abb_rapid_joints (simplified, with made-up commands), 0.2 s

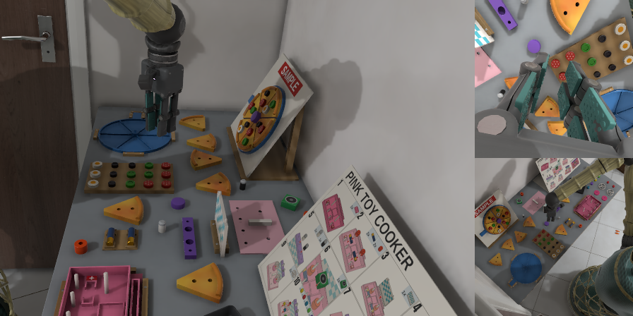R joints 152 37 29 119 -52 -61 22, 622 -229 216, 0 1 -100, -40 92 1, 24. Torso joints 529. Camera 280 -1102 683, 47 73 -50, 87 -48 11
MoveAbsJ [151.8,37.0,29.0,118.9,-51.8,-61.2,22.4], v10, fine, tool0;
g_MoveTo 24.4;
Set_torso [529.3];

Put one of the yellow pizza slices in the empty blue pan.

MoveAbsJ [151.8,42.0,26.2,119.3,-56.0,-62.7,12.8], v300, fine, tool0;
Set_torso [528.1];
